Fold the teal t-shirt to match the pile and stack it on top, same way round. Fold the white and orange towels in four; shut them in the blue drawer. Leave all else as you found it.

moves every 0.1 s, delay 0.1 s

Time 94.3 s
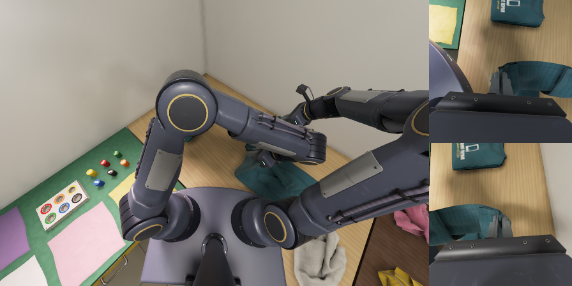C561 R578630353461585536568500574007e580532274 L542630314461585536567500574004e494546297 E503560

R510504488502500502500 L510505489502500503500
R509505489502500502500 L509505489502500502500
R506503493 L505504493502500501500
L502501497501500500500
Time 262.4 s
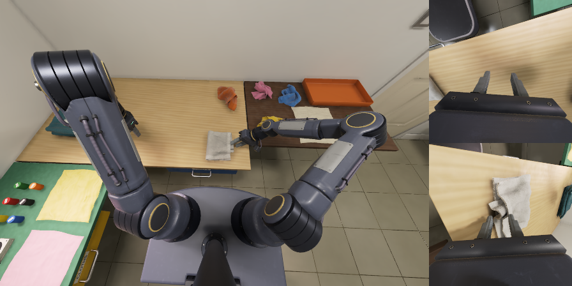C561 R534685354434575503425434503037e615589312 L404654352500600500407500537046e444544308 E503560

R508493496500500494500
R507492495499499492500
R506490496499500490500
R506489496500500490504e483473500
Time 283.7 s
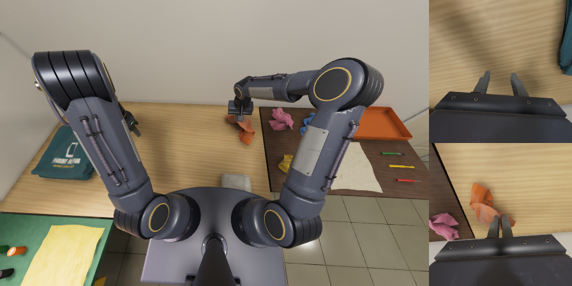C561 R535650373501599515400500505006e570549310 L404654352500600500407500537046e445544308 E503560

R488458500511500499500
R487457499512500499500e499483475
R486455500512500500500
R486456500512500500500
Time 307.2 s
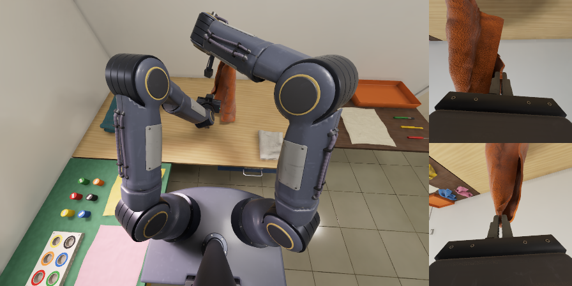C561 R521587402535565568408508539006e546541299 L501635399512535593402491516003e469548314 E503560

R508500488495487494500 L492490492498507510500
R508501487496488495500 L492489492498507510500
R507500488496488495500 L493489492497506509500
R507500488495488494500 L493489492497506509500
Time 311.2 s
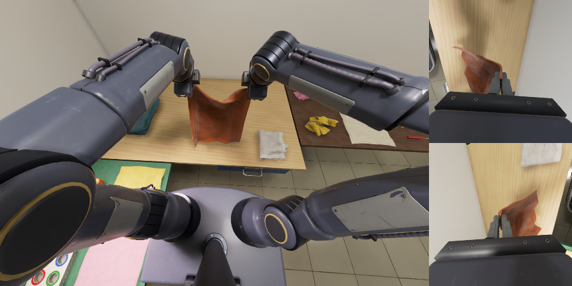C561 R538591359503582557495557418006e583531264 L484591363503582557505443582003e467528254 E503560

R499499499
R498499499
hold
hold
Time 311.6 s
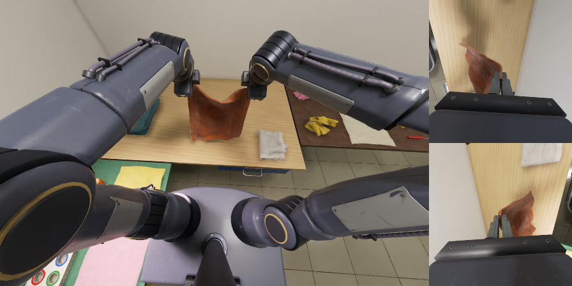C561 R537591359503582557495557418006e583531264 L484591363503582557505443582003e467528254 E503560

hold
hold
hold
hold
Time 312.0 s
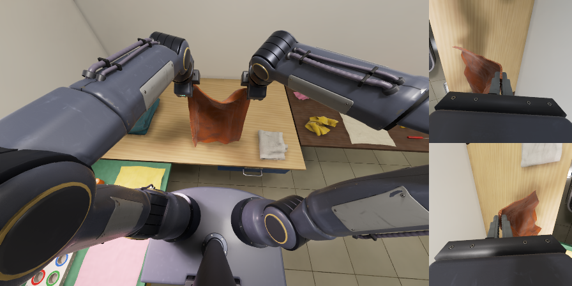C561 R537591359503582557495557418006e583531264 L484591363503582557505443582003e467528254 E503560

hold
hold
hold
hold
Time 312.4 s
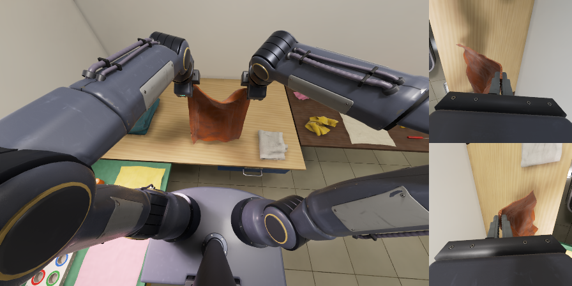C561 R537591359503582557495557418006e583531264 L484591363503582557505443582003e467528254 E503560

hold
hold
hold
hold
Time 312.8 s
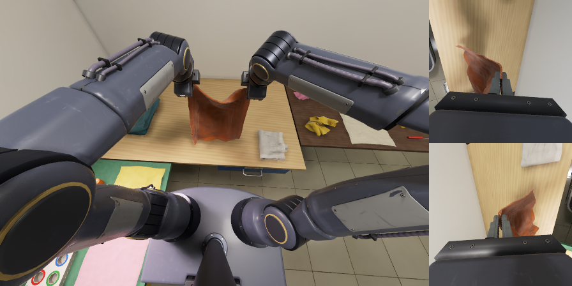C561 R537591359503582557495557418006e583531264 L484591363503582557505443582003e467528254 E503560

hold
hold
hold
hold
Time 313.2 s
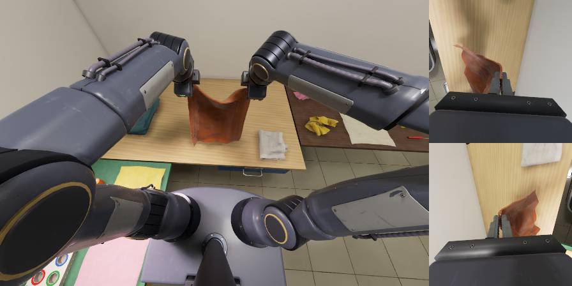C561 R537591359503582557495557418006e583531264 L484591363503582557505443582003e467528254 E503560

hold
hold
hold
hold
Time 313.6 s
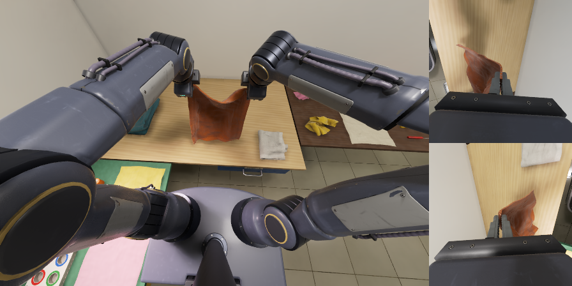C561 R537591359503582557495557418006e583531264 L484591363503582557505443582003e467528254 E503560

hold
hold
hold
hold
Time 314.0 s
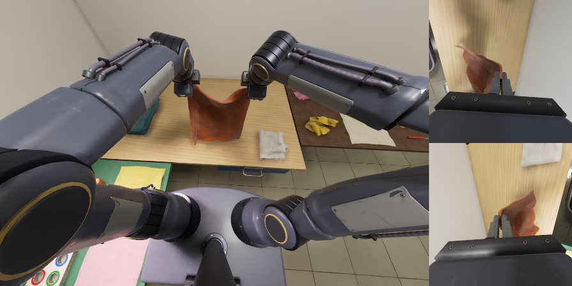C561 R537591359503582557495557418006e583531264 L484591363503582557505443582003e467528254 E503560

hold
hold
hold
hold
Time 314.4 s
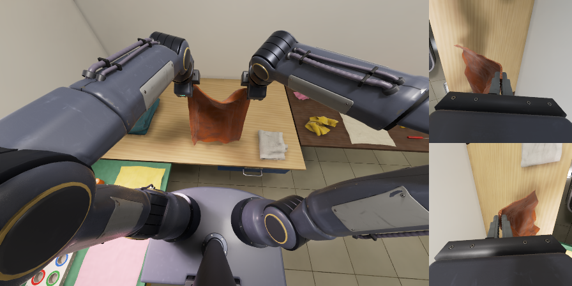C561 R537591359503582557495557418006e583531264 L484591363503582557505443582003e467528254 E503560

hold
hold
hold
hold
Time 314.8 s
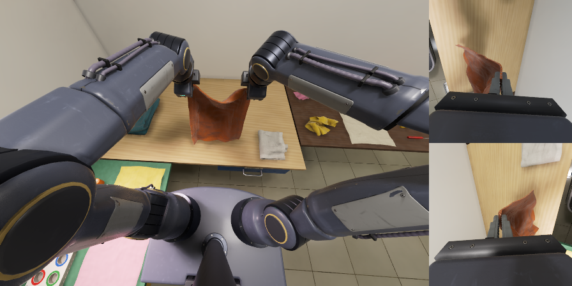C561 R537591359503582557495557418006e583531264 L484591363503582557505443582003e467528254 E503560

hold
hold
hold
hold
hold
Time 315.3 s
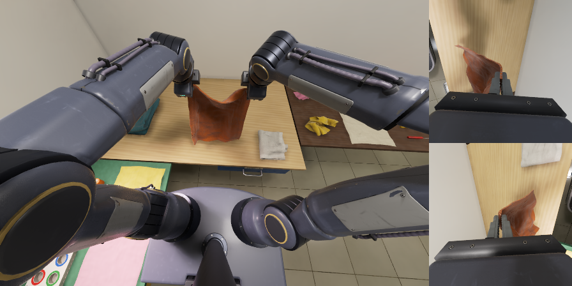C561 R537591359503582557495557418006e583531264 L484591363503582557505443582003e467528254 E503560

hold
hold
hold
hold
R501500492 L498500492
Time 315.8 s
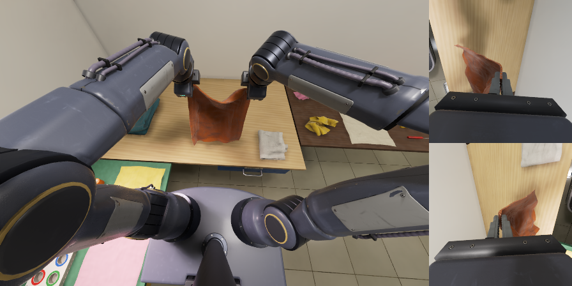C561 R537591359503582557495557418006e583531264 L484591363503582557505443582003e467528254 E503560

R503500485 L495500485
R504500481 L494500482
R503501483 L494501484
R503503486 L495503487
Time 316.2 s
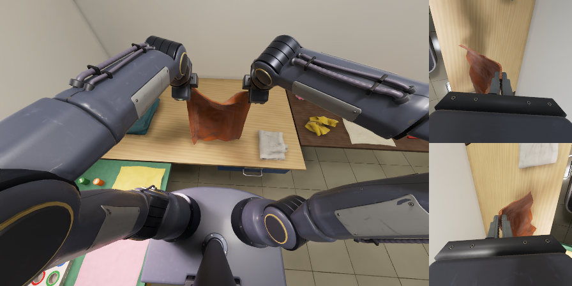C561 R539591355503582557495557418006e584531260 L482592358503582557505443582003e464528250 E503560

R503504488 L495504489
R503505489 L495505489
R503505490 L496505490
R502505492 L496506492
